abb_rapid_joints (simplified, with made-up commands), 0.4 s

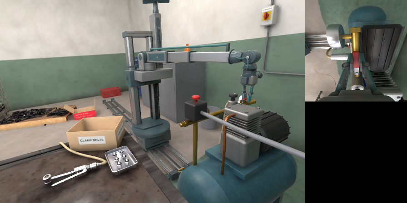R joints -10 88 199 256 0 -88 99, 950 154 92, 0 0 -100, 100 0 0, 15. Torso joints 499. Base. Camera 1453 -700 366, -85 44 -29, 47 88 -7
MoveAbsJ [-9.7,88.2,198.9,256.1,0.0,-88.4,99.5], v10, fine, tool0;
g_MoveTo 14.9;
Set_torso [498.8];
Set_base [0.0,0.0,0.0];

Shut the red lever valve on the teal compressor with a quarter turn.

MoveAbsJ [-9.8,88.2,194.9,251.9,0.0,-88.4,90.5], v50, fine, tool0;
g_MoveTo 0.0;
